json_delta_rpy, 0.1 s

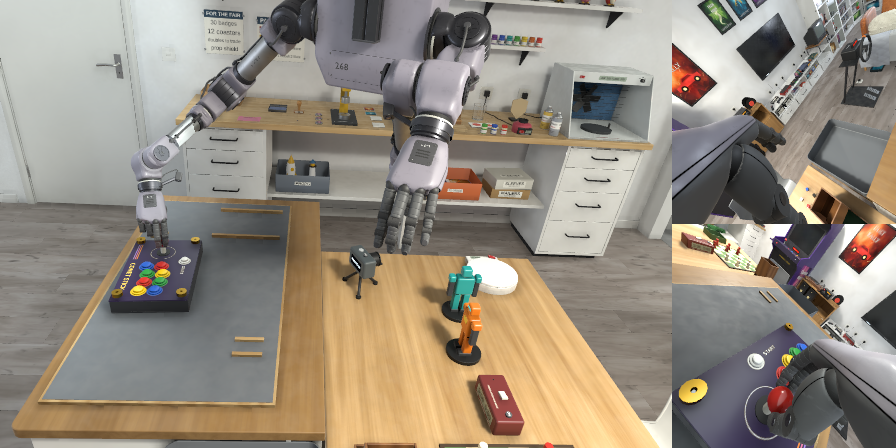R 330 -478 979, -2 0 -100, 73 68 -1, 28, tips 15 25 124, 22 69 125, 5 68 126, -12 41 58, -27 39 54. L 590 256 1362, 0 0 -100, -100 0 0, 96, tips 15 12 123, 26 -105 124, 5 -106 125, -16 -106 122, -40 -102 103. Base. Camera 1241 411 1723, -81 -32 -48, -40 91 7

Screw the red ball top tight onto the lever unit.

{"right": {"position": {"x": 1.0, "y": 0.0, "z": -0.1}, "rotation": {"roll": 0.0, "pitch": -0.1, "yaw": -9.2}, "grip": 0.14}}
